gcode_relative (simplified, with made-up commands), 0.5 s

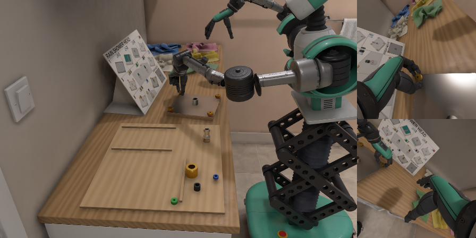R 400 -328 238, 0 0 -100, 100 0 0, 96, tips 15 -12 123, 21 106 124, 4 106 125, -13 107 122, -28 104 102. L 573 -124 36, -1 0 -100, -31 95 0, 21, tips 16 -30 124, 24 -67 125, 6 -65 124, -10 -40 59, -22 -41 54. Base. Camera 447 1185 625, 10 -87 -49, -100 -9 -3

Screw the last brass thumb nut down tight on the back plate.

T2 G91 G1 X-1.3 Y-0.7 Z0.3 A0.4 B0.0 C50.0 S23.2
T2 M100 (index) 0.1 1.3 0.0
